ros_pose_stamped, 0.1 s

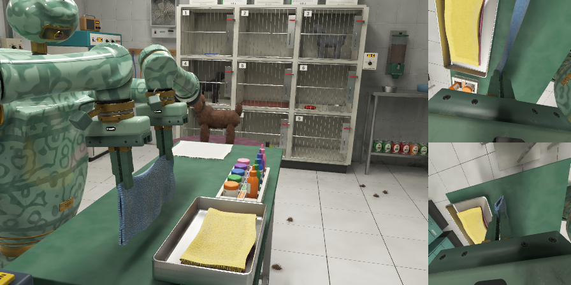R 459 -220 183, 10 0 -100, -99 -2 -10, 5. L 460 -20 184, 9 -1 -100, -99 -4 -9, 5. Base. Camera 794 -823 430, -25 94 -24, 96 27 3
right_pose: {position: {x: 0.4592, y: -0.2200, z: 0.1833}, orientation: {x: -0.715, y: 0.697, z: -0.035, w: 0.035}}
right_gripper: {position: 0.0046}
left_pose: {position: {x: 0.4597, y: -0.0201, z: 0.1841}, orientation: {x: -0.719, y: 0.693, z: -0.036, w: 0.031}}
left_gripper: {position: 0.0047}
base: {forward: 0.0000, left: 0.0000, turn_left: 0.000}

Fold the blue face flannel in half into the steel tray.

right_pose: {position: {x: 0.4903, y: -0.2112, z: 0.1857}, orientation: {x: -0.717, y: 0.694, z: -0.046, w: 0.049}}
right_gripper: {position: 0.0000}
left_pose: {position: {x: 0.4886, y: -0.0120, z: 0.1864}, orientation: {x: -0.721, y: 0.689, z: -0.051, w: 0.047}}
left_gripper: {position: 0.0000}
base: {forward: 0.0000, left: 0.0001, turn_left: 0.000}
